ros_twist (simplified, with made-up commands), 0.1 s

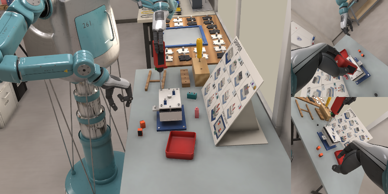R 412 -248 992, 0 0 -100, 57 82 0, 17, tips 15 24 124, 15 69 125, 7 44 74. L 411 41 1100, 0 0 -100, -49 87 0, 37, tips 21 -21 125, 23 -75 126, 6 -71 125. Base. Camera 1039 -1012 1599, -49 71 -51, 85 52 -9

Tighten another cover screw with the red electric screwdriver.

right_twist: {linear: {x: 0.000, y: 0.000, z: 0.000}, angular: {x: 0.00, y: 0.00, z: 0.00}}
right_gripper: {position: 0.018}
right_thumb: {thumb_x: 0.000, thumb_y: 0.000, thumb_z: 0.000}
right_index: {index_x: 0.000, index_y: 0.000, index_z: 0.000}
right_middle: {middle_x: 0.000, middle_y: 0.000, middle_z: 0.000}
left_twist: {linear: {x: -0.005, y: -0.002, z: 0.002}, angular: {x: 0.01, y: 0.00, z: 0.21}}
left_gripper: {position: 0.022}
left_thumb: {thumb_x: 0.000, thumb_y: 0.000, thumb_z: 0.000}
left_index: {index_x: 0.000, index_y: 0.000, index_z: 0.000}
left_middle: {middle_x: 0.000, middle_y: 0.000, middle_z: 0.000}
cmd_vel: {linear: {x: 0.000, y: 0.000}, angular: {z: 0.00}}
